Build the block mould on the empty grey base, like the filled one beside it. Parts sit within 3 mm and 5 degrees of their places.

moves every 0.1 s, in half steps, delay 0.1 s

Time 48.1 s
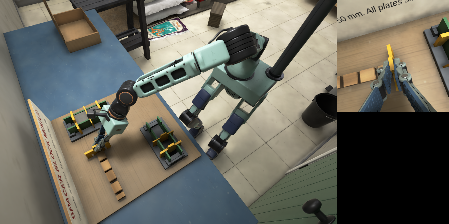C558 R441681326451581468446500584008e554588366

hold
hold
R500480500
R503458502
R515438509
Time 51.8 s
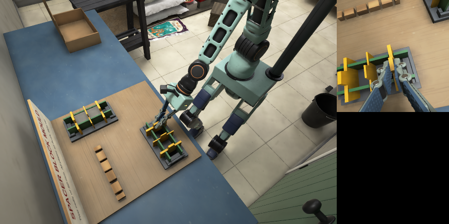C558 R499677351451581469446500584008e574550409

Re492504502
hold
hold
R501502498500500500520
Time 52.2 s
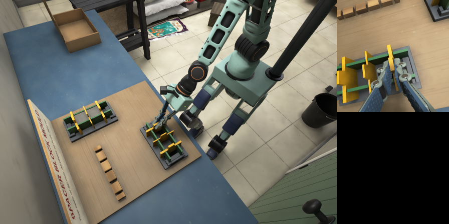C558 R499678351451581468446500584008e572551410

hold
hold
hold
hold
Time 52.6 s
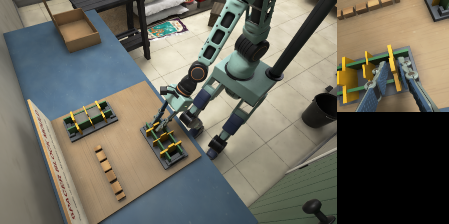C558 R499678351451581468446500584025e572551410

hold
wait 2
R501488503
R501476503
R502472504502500501500e547490485
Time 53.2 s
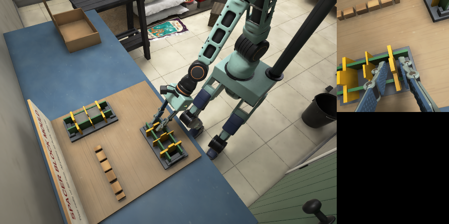C558 R499677351451581468446500584028e573550410

R501470498500500500500e542492489
R502470497499500502500e523492512
R501470503e512492531
R504474505500500500500
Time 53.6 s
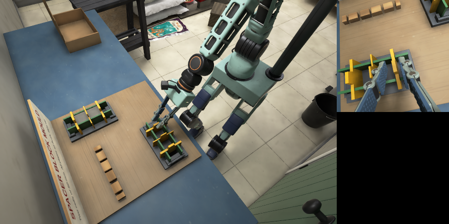C558 R500670351450581468446500584028e581548410

R505474503
R503476502
R503476502
R507470504
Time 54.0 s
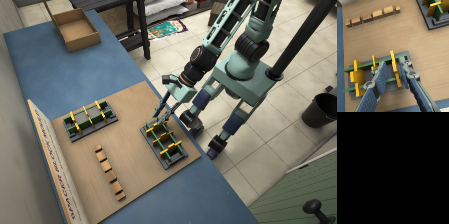C558 R501664352451581468446500584028e583547416

R516446512
R524430517
R523446512
R514472504e530496516
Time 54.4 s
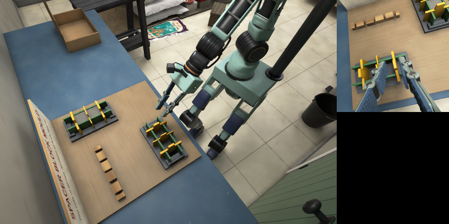C558 R505652354450581468446500584028e593545422

R507484504e510498518
R507482504e508498521
R509482505e507500519
R503492502
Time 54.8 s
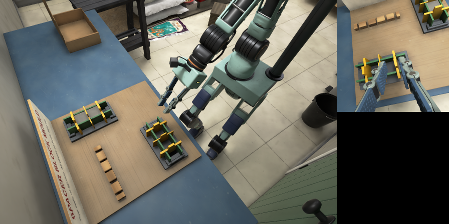C558 R506649355451581468446500584028e597544426

hold
hold
hold
hold
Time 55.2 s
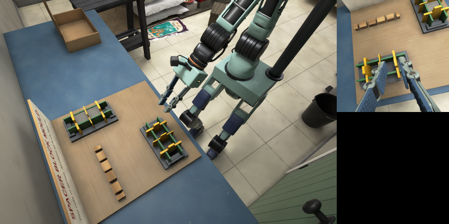C558 R507648355451581468446500584028e598544427

hold
hold
hold
hold
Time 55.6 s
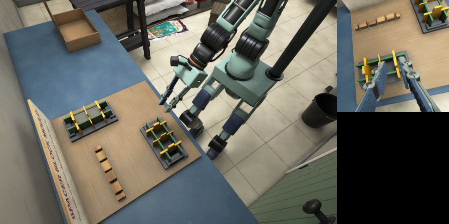C558 R507648355451581468446500584028e598544427

hold
hold
hold
hold
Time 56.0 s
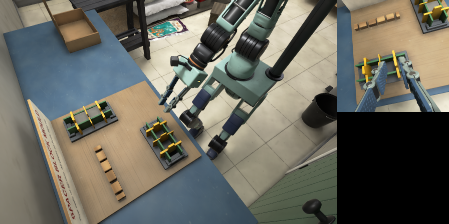C558 R507648355451581468446500584028e598544427

done
